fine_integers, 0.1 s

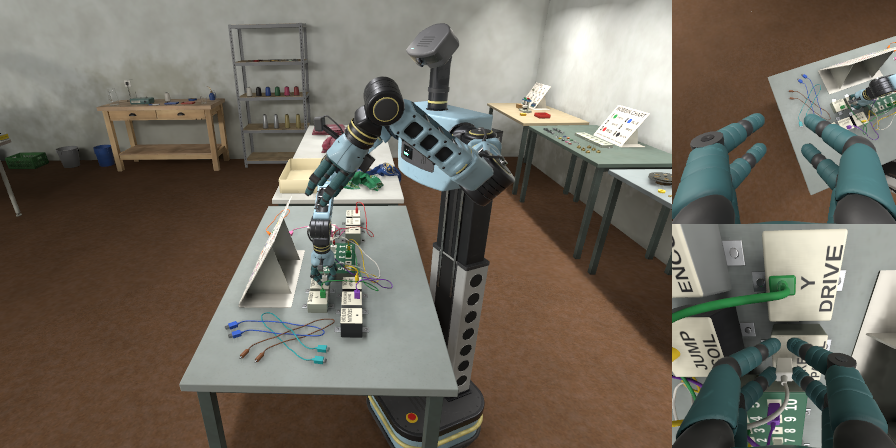R 419 -92 67, -7 -10 -99, 90 -43 -2, 5, tips 19 -11 131, 19 11 131, -19 15 132, -19 -15 132. L 574 362 593, 39 -40 -83, -71 -70 0, 40, tips 19 28 131, 19 -28 131, -19 -28 131, -19 28 131. Base. Camera 843 1105 888, -33 -84 -43, -93 38 -2
41851,-9242,6718,26045,16536,-1702,536,1857,-1086,13092,1857,1070,13120,-1857,1458,13203,-1857,-1454,13212,57357,36236,59291,25908,-10793,7880,4025,1857,2833,13129,1857,-2812,13144,-1857,-2790,13103,-1857,2789,13077,0,0,0

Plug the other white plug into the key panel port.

41902,-9107,6889,26140,16598,-1547,534,1857,-1086,13095,1857,1137,13140,-1857,-2422,10725,-1857,2436,10725,57539,36232,59251,25915,-10800,7869,4028,1857,2833,13126,1857,-2815,13139,-1857,-2780,13142,-1857,2764,13099,8,7,4
